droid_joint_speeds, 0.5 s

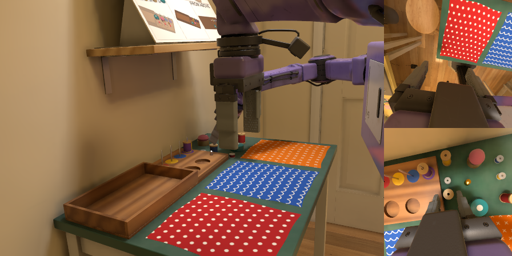R joints 86 65 88 116 -96 -86 91, 554 -270 66, 50 -9 -86, -16 -99 1, 42. L joints 157 66 49 128 -20 -115 83, 360 250 232, 0 0 -100, -16 -99 0, 94. Torso joints 647. Base. Camera 252 758 373, 34 -91 -24, -94 -34 -5

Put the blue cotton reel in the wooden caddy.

[-0.04, -0.03, -0.03, -0.07, -0.08, 0.09, -0.03, 0.55, 0.00, 0.00, 0.00, 0.00, 0.00, 0.00, 0.00, 0.00, 0.000, 0.000, 0.000, 0.000]
